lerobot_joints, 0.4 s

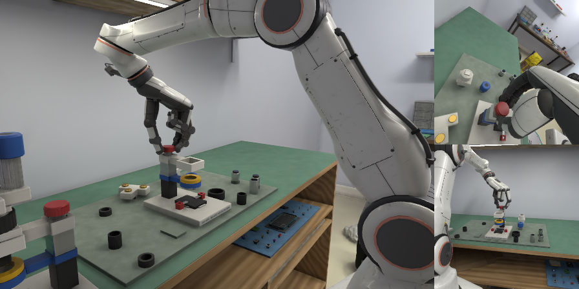R joints -22 26 73 -74 117 72, 640 96 177, 0 0 -100, 2 -100 0, 29, tips 20 40 177, 34 92 178, 9 89 177, -14 60 79, -31 60 72. Torso joints 328. Base. Camera -117 462 359, 80 -56 -21, -57 -82 1
{"j1.pos": -22.4, "j2.pos": 25.5, "j3.pos": 73.0, "j4.pos": -73.8, "j5.pos": 117.4, "j6.pos": 72.4, "grip.pos": 21, "thumb_x.pos": 20.4, "thumb_y.pos": 40.1, "thumb_z.pos": 176.5, "index_x.pos": 33.7, "index_y.pos": 92.3, "index_z.pos": 178.1, "middle_x.pos": 9.1, "middle_y.pos": 89.0, "middle_z.pos": 176.7, "ring_x.pos": -13.6, "ring_y.pos": 60.5, "ring_z.pos": 79.4, "little_x.pos": -31.3, "little_y.pos": 59.7, "little_z.pos": 72.3, "t1.pos": 328.2, "forward.pos": 0.0, "left.pos": 0.0, "turn_left.pos": 0.0}

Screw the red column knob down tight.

{"j1.pos": -22.0, "j2.pos": 16.4, "j3.pos": 85.7, "j4.pos": -66.1, "j5.pos": 94.7, "j6.pos": 66.6, "grip.pos": 27, "thumb_x.pos": 21.4, "thumb_y.pos": 36.9, "thumb_z.pos": 176.4, "index_x.pos": 33.6, "index_y.pos": 95.7, "index_z.pos": 178.1, "middle_x.pos": 9.1, "middle_y.pos": 93.5, "middle_z.pos": 176.7, "ring_x.pos": -14.0, "ring_y.pos": 60.5, "ring_z.pos": 79.0, "little_x.pos": -30.9, "little_y.pos": 59.6, "little_z.pos": 72.4, "t1.pos": 328.2, "forward.pos": 0.0, "left.pos": 0.0, "turn_left.pos": 0.0}
